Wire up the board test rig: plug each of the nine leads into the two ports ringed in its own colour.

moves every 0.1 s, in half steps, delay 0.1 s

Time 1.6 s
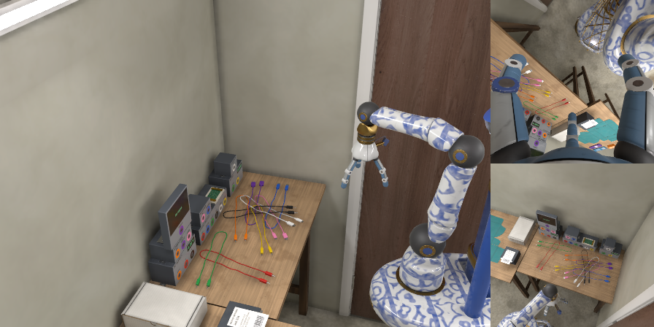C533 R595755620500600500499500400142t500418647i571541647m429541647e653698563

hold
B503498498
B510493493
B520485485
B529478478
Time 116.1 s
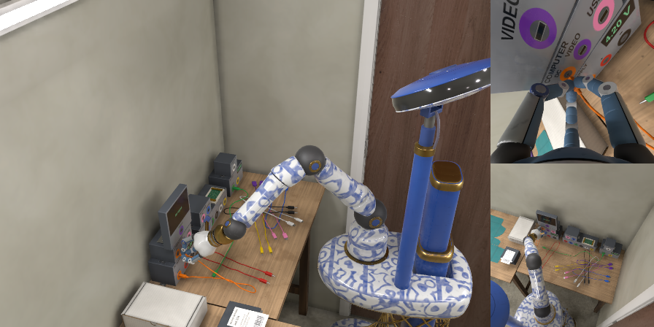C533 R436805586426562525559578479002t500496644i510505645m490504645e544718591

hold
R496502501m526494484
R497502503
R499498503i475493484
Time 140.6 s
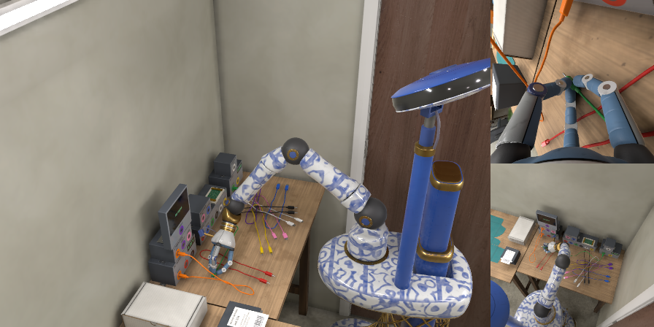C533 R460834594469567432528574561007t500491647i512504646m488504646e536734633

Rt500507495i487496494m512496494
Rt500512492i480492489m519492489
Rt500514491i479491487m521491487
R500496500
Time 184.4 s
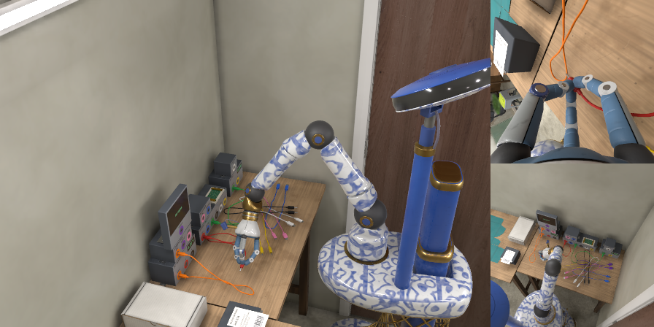C533 R485820589476579444528561574002t500496644i510504645m489504645e555711620

R462502514510562497500
R461502515510562497500m522495486
R458502513508560498500i477494485
R457504511505562496500
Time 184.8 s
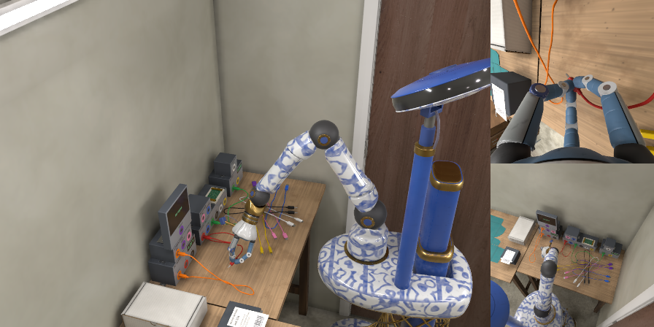C533 R477821593458583464559556558002t500496644i510504645m489504645e558708614

R457506510504562499500
R454510508503562501500t500503499
R453512504502560506500i477495485
R452512501499558511500m523495486
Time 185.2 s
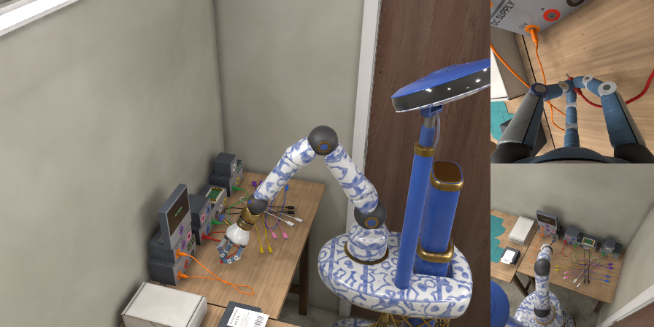C533 R468822596448584487580554528002t500496644i510504645m489504645e555709604

R454516494500554519500e467524488
R455520491498550528500e457532518
R454520487500540532500e450538520
R455518485500532534500i476495485
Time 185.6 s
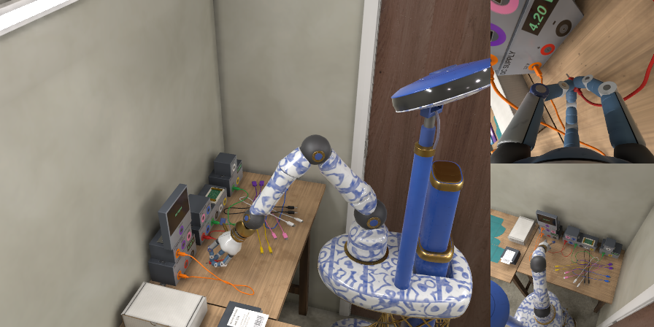C533 R458825597437577509577564496002t500496644i510504645m490504645e548714600

R458520488501524529500
R460520494499518523500
R466516498500510515500
R477510501500504506500
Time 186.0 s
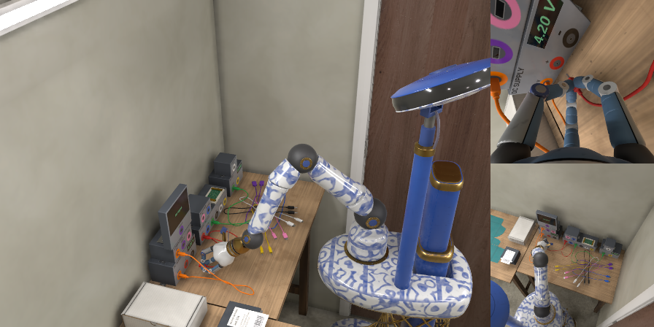C533 R450828596427564522562577483002t500496644i510504645m490504645e538723600

R488504502m523495485
R494502502501500502500t500502499
hold
hold
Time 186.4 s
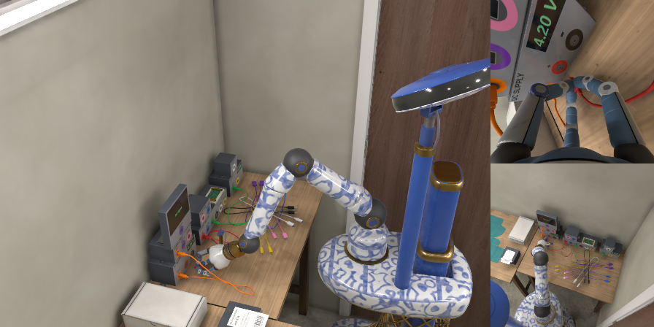C533 R445830596424561524558579481002t500496644i510504645m489504645e535725600

hold
R489496504501500502500i476495484
R479494507501500504500
R483494505501500504500
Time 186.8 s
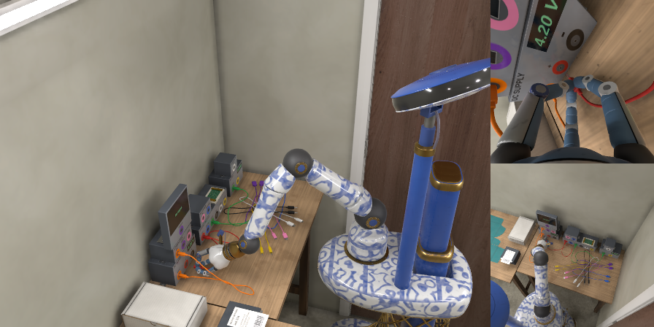C533 R444830596424560524557580482002t500496644i510504645m489504645e535726600

R492496502m524495485
hold
hold
R500500500
R496500501
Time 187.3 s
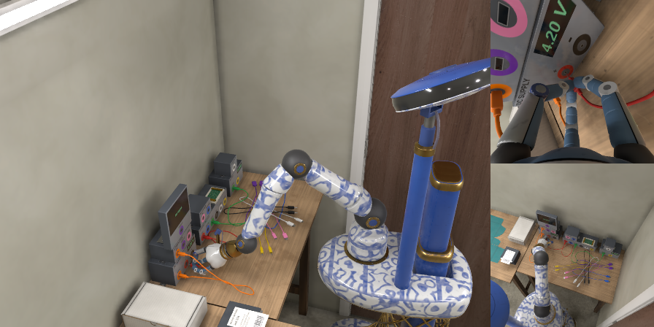C533 R442829597423559525556581482002t500496644i510504645m490504645e534727600

R492498502
R490498503
R490498503501500502500
R490498503
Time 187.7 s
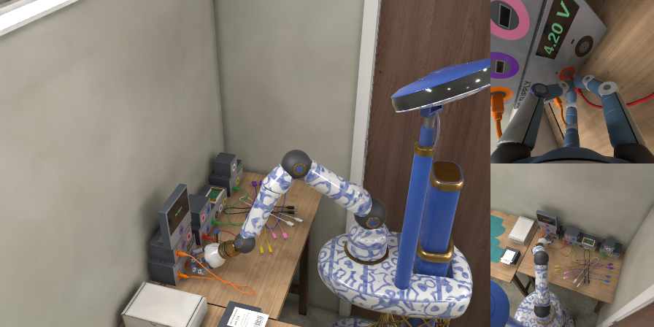C533 R441829597423559525556581482002t500496644i510504645m490504645e534727600

R491498505
R491498505
hold
R492500502
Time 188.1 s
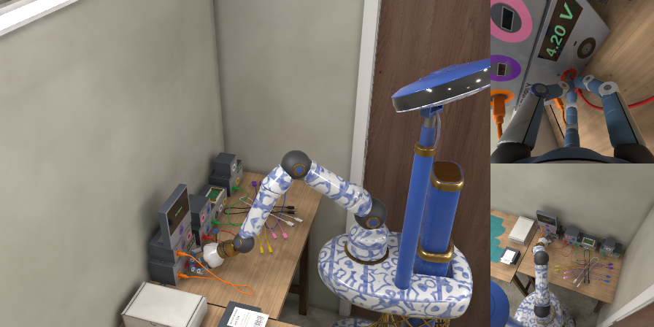C533 R439828598422558525555581482002t500496644i510505645m490505645e534728600

R494500502
R494500502
R492500502
hold
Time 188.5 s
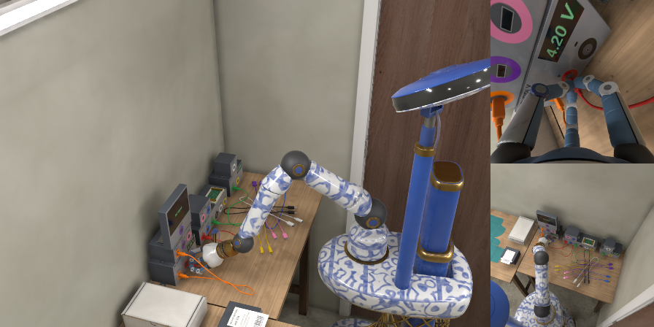C533 R439829598422558525555581482002t500497644i510505645m490505645e533728600

R493500504i476494485
R491500505
hold
hold
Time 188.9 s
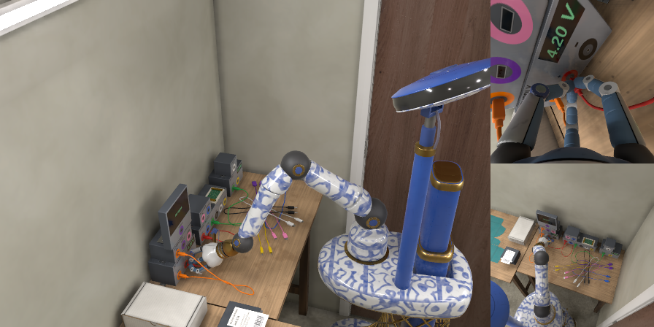C533 R439829598423558525555581482002t500497643i510505645m490505645e533728601

R490500503
hold
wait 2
R495500504t500508496i466487472m534487472
R497500503t500510494i469485475m530485475
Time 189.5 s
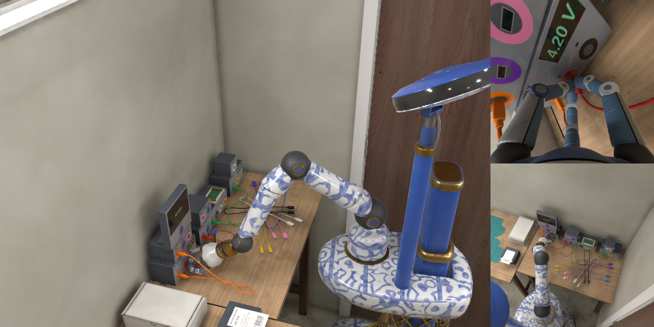C533 R439829598423558525555581482002t500497643i510505645m490505645e533728600

Rt500503498i488495493m512495493
R498500501t500499500i500501500m500501500
Rt500498500i501502500m499502500
R498500501t500497500i501502500m499502500
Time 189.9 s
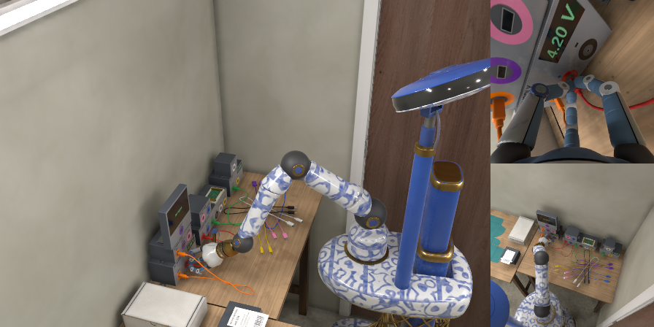C533 R439829598422558525555581482003t500497643i512506645m488505645e533728601

R504502501502502506500t500496501i501501500m499501500
R512506498504502511500t500495501i503502500m497502500
R517508495506500513500m497502500
R517508495507500515500t500498500
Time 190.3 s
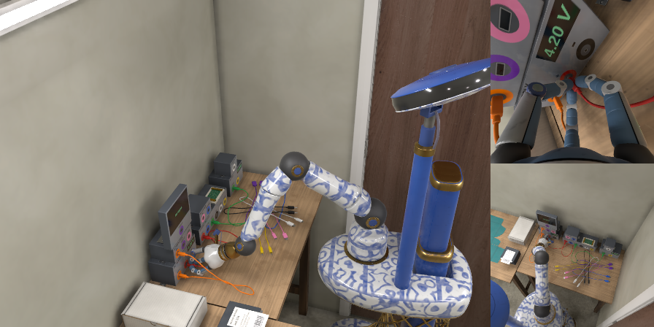C533 R440829598420554527551584483010t500492644i514507645m486507645e533729601

R515506495505500515500t500494501m499501500
R515506495505500515500t500494503i500500502m500501502
R516508497505502515500i498499501m502500501
R516508497504502513500m503499501
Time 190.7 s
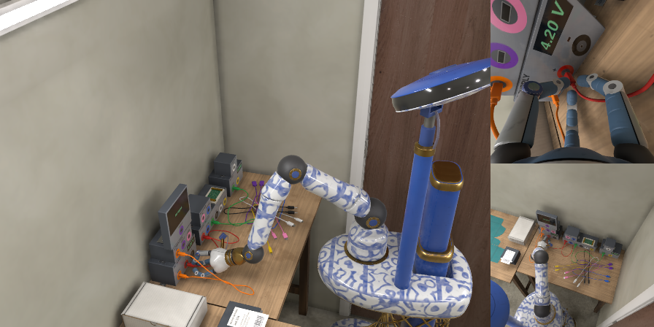C533 R443830597415544528542590487017t500486646i515508646m484509646e531731599

R510504497502500508500t500506497i493496496m508496496
R504500499501500504500t500499500i499500500m502499500
Rt500499500
Rt500500501i501501502m499501502
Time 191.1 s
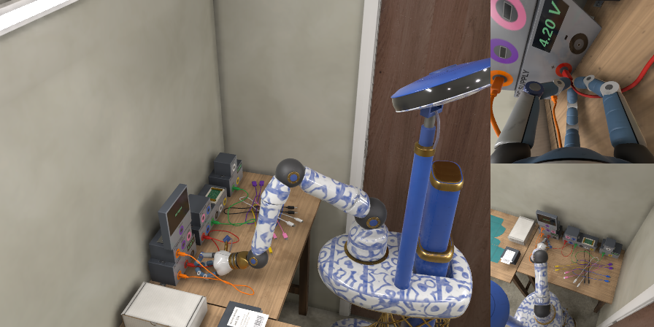C533 R445831596413539529537592488010t500487646i511506645m489507645e529734598

Rt500504501i498499501m503498501
Ri497498500
R500500500t500505500i496498500m504497500
Rt500505500i496498500m505497500
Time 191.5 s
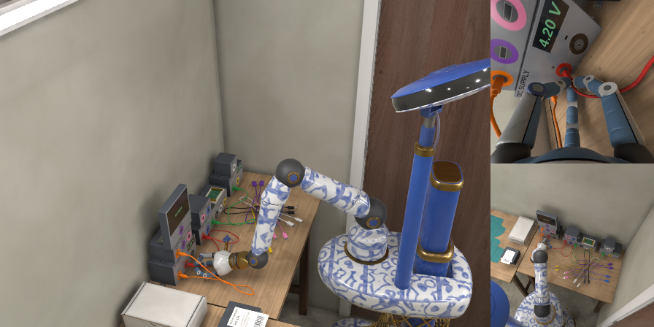C533 R445831596413539530537592488006t500490647i511506646m490506647e529734598

Rt500506500i496498500m505497500
Rt500506500i496498500m505497500
Rt500508499i495497500
Rt500503498i494496499m502498498
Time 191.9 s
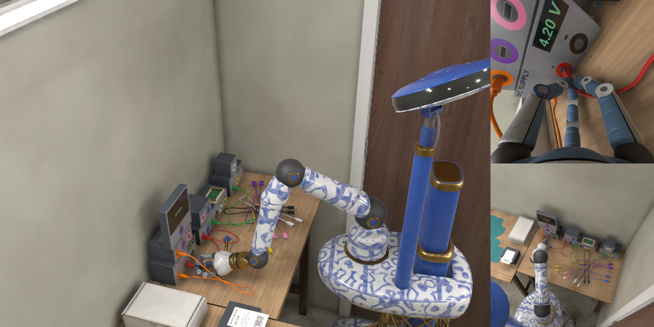C533 R445831596413539530537592488002t500492649i508505648m492505648e529734598

Ri495497499
Rt500519489i481488487m521487486
Rt500532479i468481470m536479469
Rt500540468i460476453m545475451
